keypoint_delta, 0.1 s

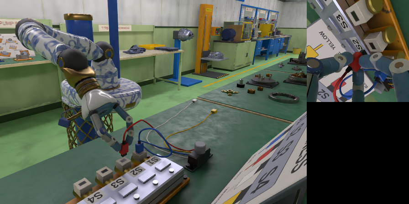R -77 272 449, 54 71 -46, 33 33 88, 15, tips 0 -17 146, 9 5 143, -16 10 147. Base. Camera 376, 0 34 94, 100 -1 0

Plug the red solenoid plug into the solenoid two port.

R494510507511494505502485479t500507497i500500500m507490495 B500500500
